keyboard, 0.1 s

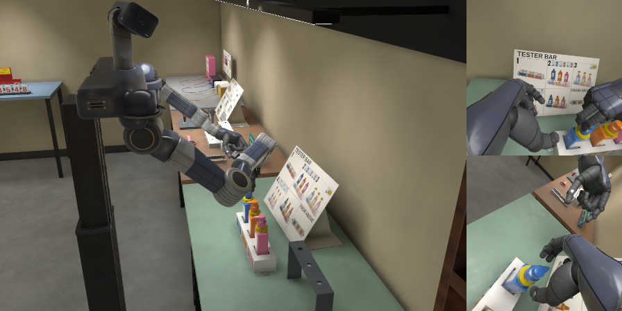R 57 739 1500, 0 100 -1, -32 1 95, 53, tips 15 13 124, 24 81 125, 6 81 126, -10 40 66, -21 39 60. L 15 669 1650, 26 67 -70, -94 0 -35, 37, tips 15 -11 124, 15 -83 125, 6 -43 74, -10 -41 66, -22 -39 59. Base. Camera 1797, 0 38 93, 100 1 0

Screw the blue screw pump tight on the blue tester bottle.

R> d1 q11
